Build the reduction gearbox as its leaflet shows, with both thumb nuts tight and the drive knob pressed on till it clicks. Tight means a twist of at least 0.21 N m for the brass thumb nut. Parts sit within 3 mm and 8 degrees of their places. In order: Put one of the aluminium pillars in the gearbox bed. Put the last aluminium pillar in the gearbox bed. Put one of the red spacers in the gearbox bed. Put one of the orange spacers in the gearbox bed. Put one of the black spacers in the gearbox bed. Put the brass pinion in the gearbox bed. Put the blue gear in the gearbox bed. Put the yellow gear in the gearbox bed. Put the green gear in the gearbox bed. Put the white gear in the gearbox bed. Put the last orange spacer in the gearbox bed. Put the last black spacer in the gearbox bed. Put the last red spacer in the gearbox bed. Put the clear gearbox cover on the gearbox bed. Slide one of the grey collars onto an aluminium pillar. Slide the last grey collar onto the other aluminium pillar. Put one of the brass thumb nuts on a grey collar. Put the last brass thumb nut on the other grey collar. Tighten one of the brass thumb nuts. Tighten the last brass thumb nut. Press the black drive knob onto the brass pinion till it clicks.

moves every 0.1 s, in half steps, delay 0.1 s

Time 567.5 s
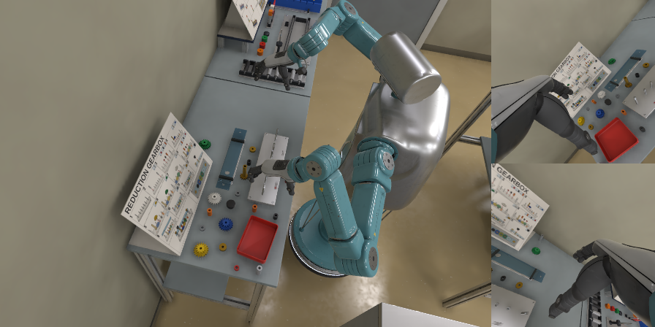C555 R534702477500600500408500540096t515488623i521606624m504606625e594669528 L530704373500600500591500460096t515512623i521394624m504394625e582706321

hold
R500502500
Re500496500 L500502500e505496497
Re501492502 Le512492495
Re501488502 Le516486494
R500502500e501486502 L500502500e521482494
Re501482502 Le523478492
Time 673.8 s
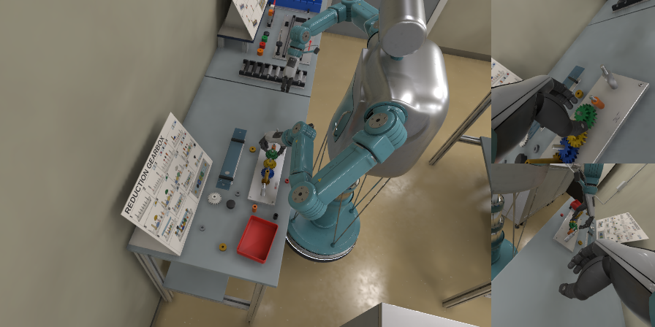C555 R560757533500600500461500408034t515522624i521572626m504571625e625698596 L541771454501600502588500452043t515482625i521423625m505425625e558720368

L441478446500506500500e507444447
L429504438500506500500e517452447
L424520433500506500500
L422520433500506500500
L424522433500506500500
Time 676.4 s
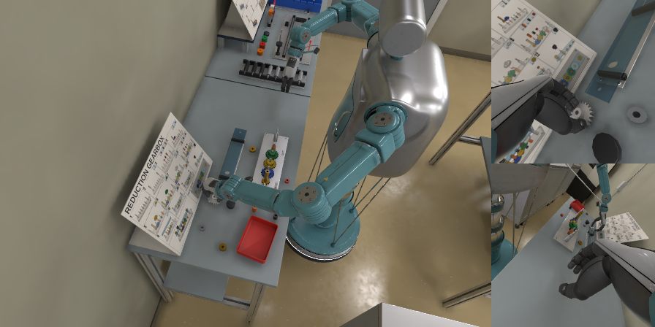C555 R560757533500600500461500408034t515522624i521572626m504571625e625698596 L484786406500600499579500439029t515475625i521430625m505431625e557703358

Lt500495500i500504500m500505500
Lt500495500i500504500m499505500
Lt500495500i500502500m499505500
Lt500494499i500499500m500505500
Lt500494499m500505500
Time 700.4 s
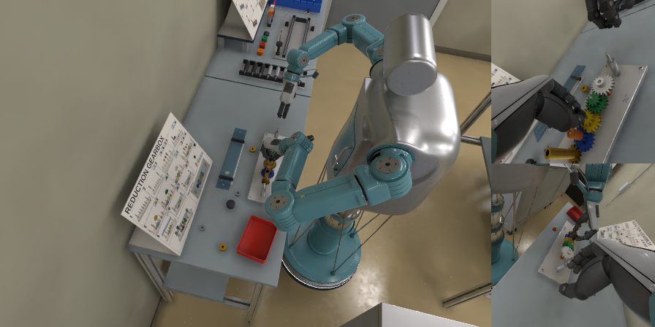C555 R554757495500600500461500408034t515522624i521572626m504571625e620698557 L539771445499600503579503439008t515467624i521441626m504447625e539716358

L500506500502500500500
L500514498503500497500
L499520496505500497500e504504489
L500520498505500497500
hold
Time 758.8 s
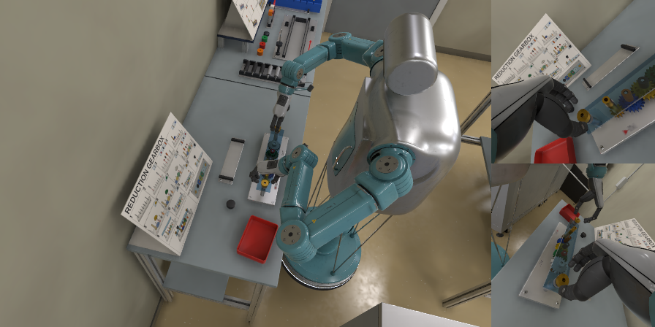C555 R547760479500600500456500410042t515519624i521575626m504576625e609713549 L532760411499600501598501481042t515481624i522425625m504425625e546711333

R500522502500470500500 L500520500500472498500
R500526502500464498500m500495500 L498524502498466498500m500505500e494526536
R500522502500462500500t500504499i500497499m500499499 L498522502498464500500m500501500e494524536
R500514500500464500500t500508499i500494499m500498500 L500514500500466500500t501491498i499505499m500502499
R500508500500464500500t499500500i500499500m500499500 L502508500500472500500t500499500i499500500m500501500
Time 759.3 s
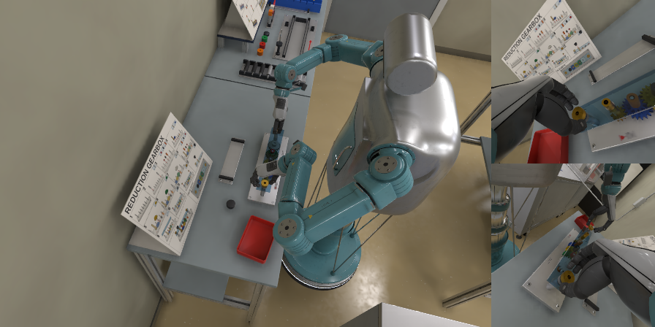C555 R547765479500600500483500402031t515525624i521569625m505571625e606714547 L531765411500600500600500507032t515476624i521429625m504430625e545716339

R500504500502438500500t500498500i500501500 L500502500500480500500t500494499i500503500m500503500
R500502500502408500500 L498500500500488500500t500504501i500499501m500500501
R498498500500392500500t500498500
R500498500500390500500 Lt500504501
R500498500500390500500 Lm500499500
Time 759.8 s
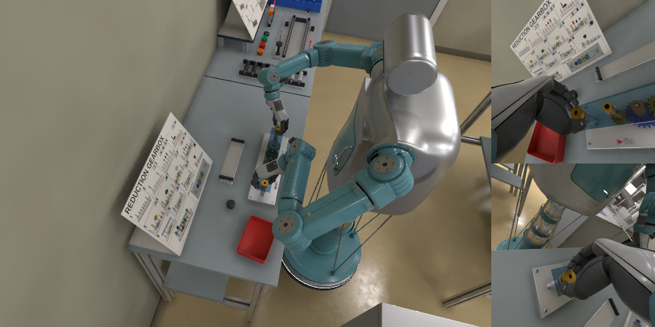C555 R547765479500600500552500414031t515524624i521569625m505570625e592715539 L531765411501600500598499520030t515476624i521430625m504431626e545719344

R498500500502388500500e423472441
R498500500502388500500e421442448
R498498500502388500500e426422453 Lt500499500
R498498500502388500500e434414451
R498500502502396500500e449424454
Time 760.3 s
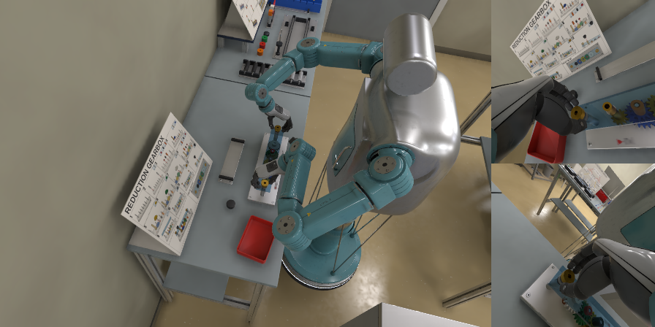C555 R547765479500600500600500499031t515524624i521569625m505570625e572705525 L531765411501600500598499519031t515477625i521430625m504430626e545719344

R500500502500436500500
R500500500500476500500
hold
hold
R500500500
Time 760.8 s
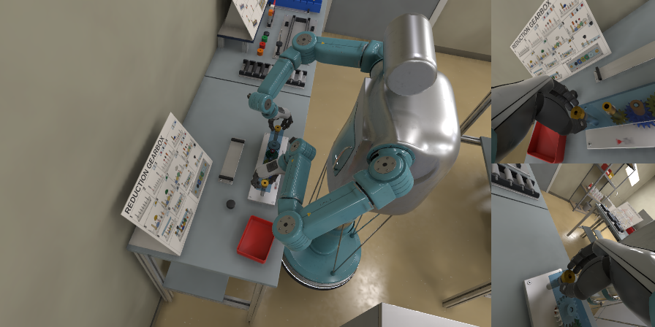C555 R547765479500600500592500538031t515524624i521569625m505570625e565695518 L531765411501600500598499519031t515476625i521430625m504430626e545719344

hold
hold
L500500498
hold
hold
hold
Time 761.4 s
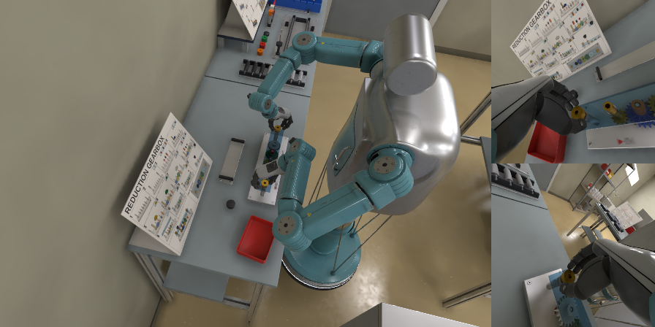C555 R547765479500600500593500538031t515524624i521569625m505570625e566695518 L531765411501600500598499519031t515476625i521430625m504430626e545719343

Rt500504500i500496500m500495500 Lt500494500i500505500m500506500
R498500498500502500500 L502500500500502500500
Rt500504500 Lt500494500i500506500m500506500
R500500498500504500500t500504500i500496500m500495500 L500500500500504500500t500500499i500501500m500506500
R500500500500512500500i500501500 L500502500500512500500m500506500
R500500500500528500500t500499500i499500500m499500500 L500502500500528500500t500495499i500504499m500501499
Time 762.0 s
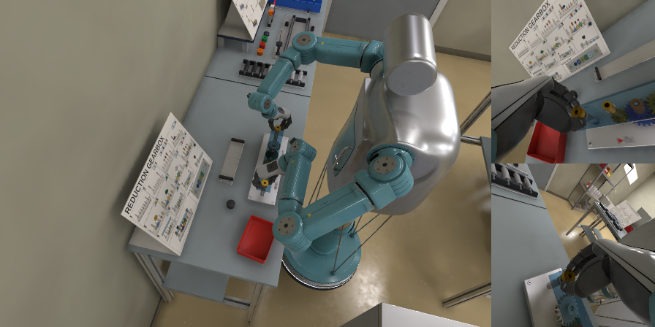C555 R547765479500600500594500535023t515527624i521565625m505564625e565695518 L532765411501600500599499516023t515473625i521434626m504437626e545719343

R500500500500562500500t500504499i499498499m500499499e514502526 L500502500500562500500t500489498i500506498m500501498e504460444
R500502500500592500500t501509498i500494499m500498499 L500500500500592500500
R500500500500608500500t501508498 L500500500500608500500t500489498i500506499m501502499
R502500500500610500500t501507498m500498499e550508567 L500500500502610500500t500489497m501503499e523428421
R502500500498606500500t502508498i499494498m500498499 L502500498502608498500t500488497i500508498
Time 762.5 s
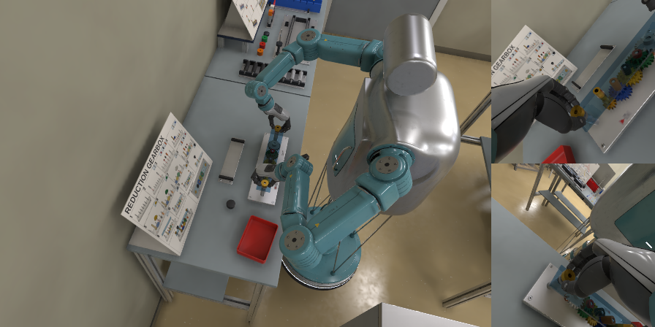C555 R547765479500600501594500465020t514529624i522565625m504564625e571697526 L532766411500600499586499448020t516471625i521435626m504437625e547709328

R502500500498602500500t502511497i499493498m500497499 L502502498502604498500t500486496i499509497m500505498
R502500500500590500500t503511497m500498499e558498557 L502500500502590500500e490440490
R502500500500574500500t503512497i499493498m500497499 L502500500502576500500
R502500500498566500500 L500500498502568500500
R502500500498564500500t503509498i500494499m500498500 L500500498500564500500
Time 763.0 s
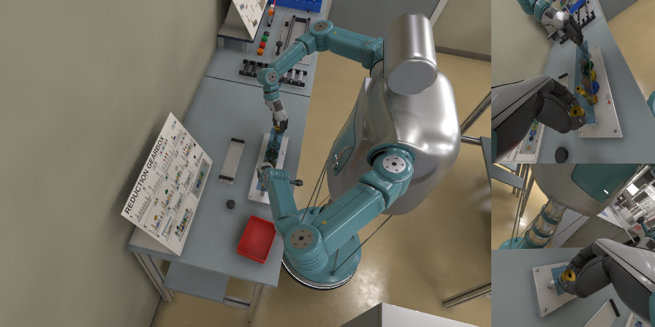C555 R547765479500600501539500408020t514529624i521564625m504562625e585697542 L532766411500600499520499402020t515470624i521435625m504436625e547692321

R502500498500564500500t503511497i500493498e542490532 L498500498500564500500
R502500498500564500500 L498500500500566500500e486516521
R502502500500566500500m500498499 L500500500500566500500
R502502500500570500500t504512497 L502500500500570500500
R502502500500574500500 L500500500500576498500
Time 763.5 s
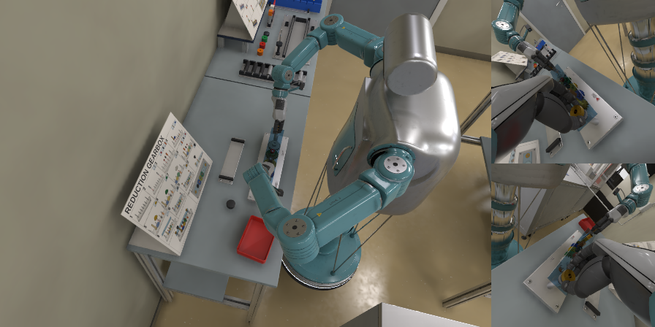C555 R547765479500600500480500402019t514529624i521564625m504562625e596695550 L532766411500600500462500407020t516470624i521435625m504436625e542691327

R502502498500574500500 L500500500500578498500
R502502498500574500500 L502500500500576500500
R502502498500576500500 L502500500500576500500
R502502498502582500500 L500500500500582500500e474504569
R502502498502594500500 L500500500500594500500
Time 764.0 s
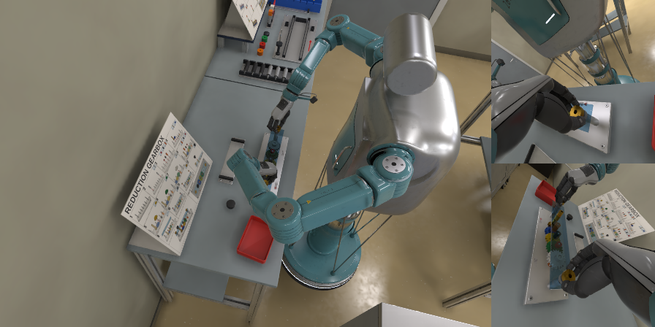C555 R547765479501600500422501437019t514529624i521564625m504562625e604698553 L531766411501600500411501454020t516471624i521435625m504437625e536695340

R499502496502606502500 L500500498500604502500e476494587
R499502496500612502500 L502500498500610502500e480486586
R498500498500612502500 L502500498500612500500e484480585
R498500498502612502500 L500500498498612500500
R499500496504600501500 L500500498498598502500
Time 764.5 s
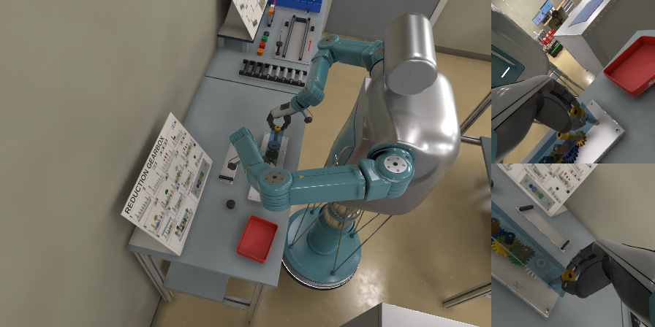C555 R547765479501600498404501528020t514529624i521564625m504562625e599714544 L531766411501600501411501546020t516471624i521436625m504437625e531693362

R499500496504558501500 L500500498498558502500
R499500496502520500500
hold
R500500498502500500500 L500500498500500500500
hold
Rt505511497i499492498 Lt499487497
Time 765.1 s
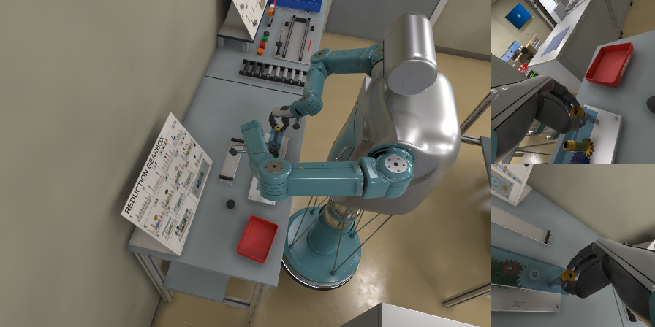C555 R547765479500600499420500560019t514529624i521565625m504563625e592723533 L531766411501600500433501574020t516471624i521436625m504437625e530692369

Rt504507499i499495499m500498500 Lt499491498i500505499m501503499
Rt501502500i500499500m500499500 Lt500498500i500501500m500501500
R499500496502494500500t499499500i501500500m500501500 L500498498500494500500t501500500i500499500m500499500
R499500496502484500500t500499500i500501500m500502500 L500500498500484500500t501501500i500498500m500498500e499494494
R500500498500466500500t500498500i500502500m500502500 L500500498500466500500t500501500i500498500m500498500
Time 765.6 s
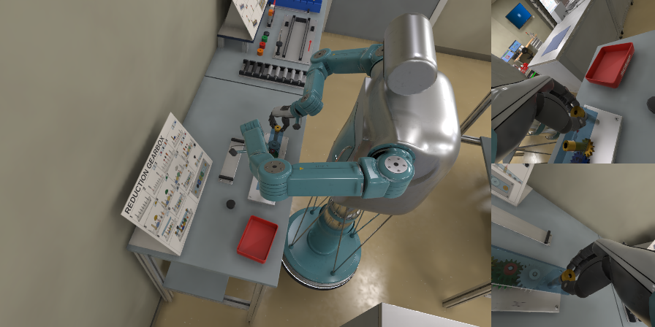C555 R547765479500600500419500559021t514528624i521566625m504563625e592723533 L531766411501600500432501573022t515473625i521435625m504436625e530692369

R500500498500432498500t500497500i500502500m500503500 L500500500500432500500t500502500i500497500m500497500
R500500500500402498500i500503500e547434573 L502500500500404500500t500503500i500497500m500496500
R502500500500390500500i500501499m500502499 L502500500500392500500m500497500e509508428
R502500502500390500500t501499500i500501500m500503500 L500500500500390500500m500497500
R502500502500392500500t501499500 L500500500500394500500
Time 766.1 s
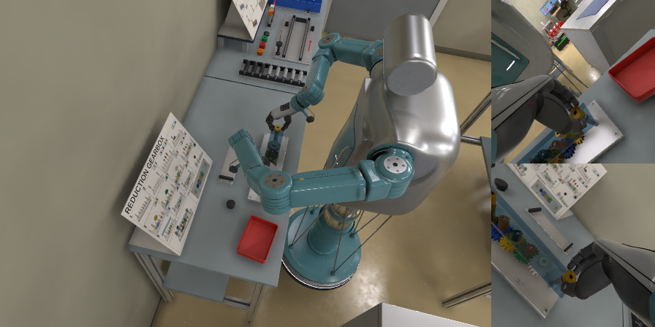C555 R547766478501600500400501498028t514525624i521569625m504567625e601711547 L532766411500600499401500517029t515476625i521431625m504432625e531693358

R500500502498398500500e510434528 L500500500502400500500e524498415
R498498502498412500500e485430514 L500500500502412500500
R497498503498424500500e466426504 L500500500500426500500i500499500
R498500502500432498500e456430494 L500500500500432500500
R497500505500434498500 L500498500502434502500
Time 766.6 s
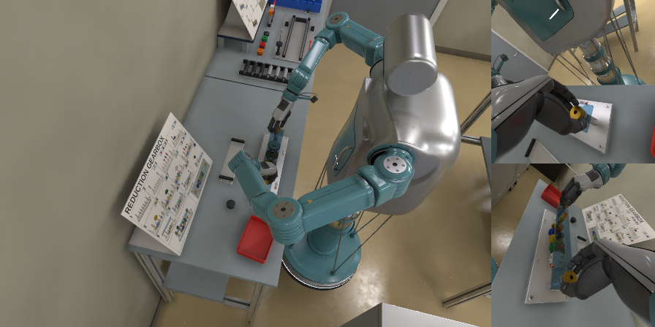C555 R548765478500600500437500423030t514525624i521569625m504569625e602693553 L532766411500600499423500437031t515476625i521431625m504430625e537693338

R497500503500434500500 L502500500502434502500
R498500500500432500500e467498481 L502502500500434500500e521482458
R500500500500434500500t501499500 L500500500500434500500e514474472
R500498500498436500500 L498498500500438500500
R502500500498440498500 L500500500500440500500e507472484
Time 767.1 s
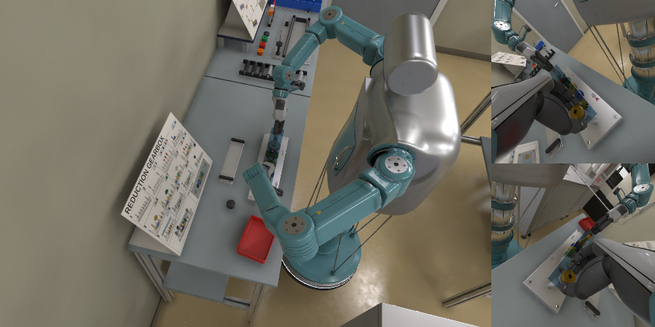C555 R547765479500600501491501400030t515524624i521569625m504569625e592688549 L531766411500600499473499404031t515476625i521430625m504430625e542688327

R500500500500440500500 L502500500500442500500
R500500500502438500500e458504466 L504500501502440498500
R500500500502434500500 L502500502502434500500
R498500500500432500500 L498500500500430500500
R498502500500424500500e450506450 L496500501500422500500
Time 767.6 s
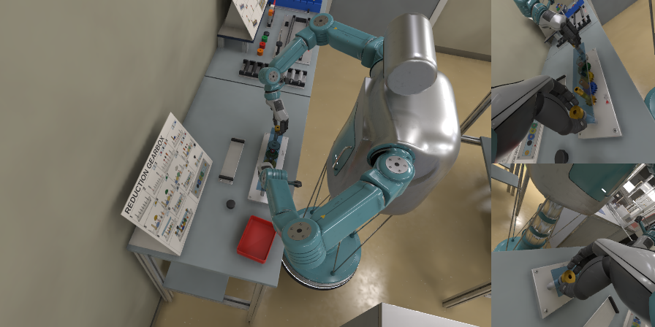C555 R547765479500600500547500412031t515524624i521569625m504569625e583691541 L532766411501600499527499404031t515476625i521430625m504430625e545689322

R498500500500408500500 L496500501500406502500
R498500500502396500500e441494429 L498498500500394502500e491564541
R500500500502390502500 L498498500500388502500
R498500500500388502500e456488432 L498500500498388502500e471566589
R498500500500388500500 L500500502498388500500
